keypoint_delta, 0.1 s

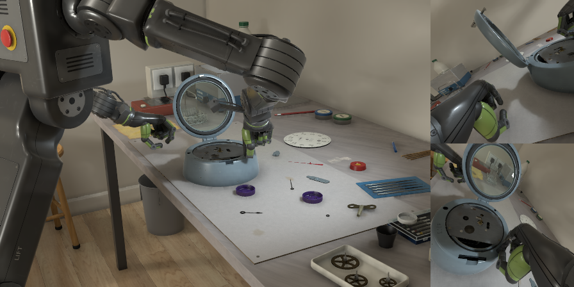R 70 495 1306, -5 99 9, 12 -8 99, 0, tips 17 39 105, 19 50 107, 7 45 63, -10 43 55, -22 42 51. L -171 528 1506, 37 93 -1, -79 31 -53, 3, tips 17 -34 107, 18 -60 107, 6 -43 74, -10 -40 66, -21 -39 59. Base. Camera 554, -1 33 94, 100 4 0

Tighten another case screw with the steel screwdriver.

R498500500500499500500499500t501503499i500499499m500500504r500499503l500500502 L500500500496502498503499503t500500500i500500500m500500499r500500500l500500500 B500500500
